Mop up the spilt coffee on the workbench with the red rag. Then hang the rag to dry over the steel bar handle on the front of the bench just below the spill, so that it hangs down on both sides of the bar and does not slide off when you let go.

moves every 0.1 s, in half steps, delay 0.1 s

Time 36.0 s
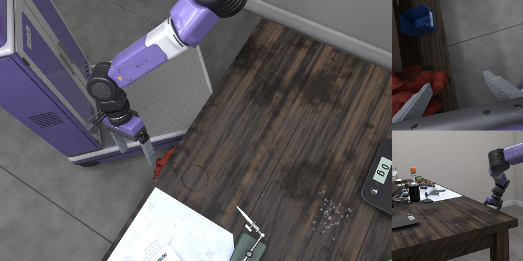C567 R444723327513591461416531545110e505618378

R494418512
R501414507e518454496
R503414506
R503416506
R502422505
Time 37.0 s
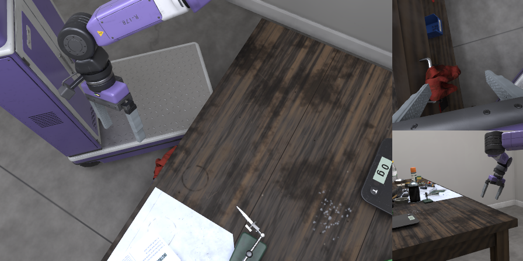C567 R444691330513591461417531545110e512598377

hold
hold
hold
hold
hold
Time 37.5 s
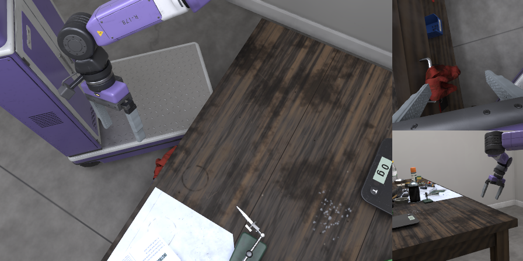C567 R444691330513591461417531545110e512598377

hold
hold
hold
hold
hold
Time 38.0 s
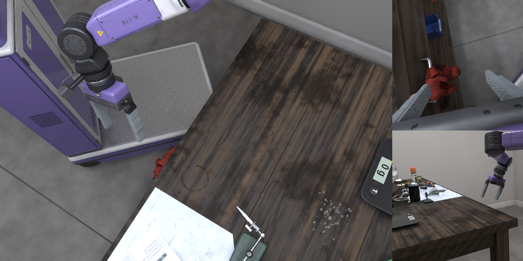C567 R444691330513591461417531545110e512598377

hold
hold
hold
hold
hold
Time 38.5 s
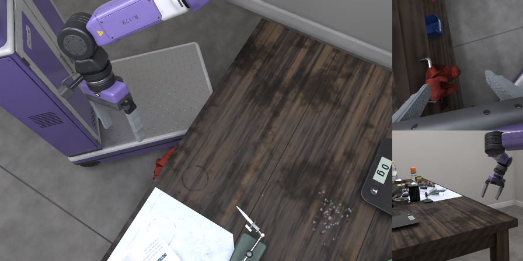C567 R444691330513591461417531545110e512598377

done
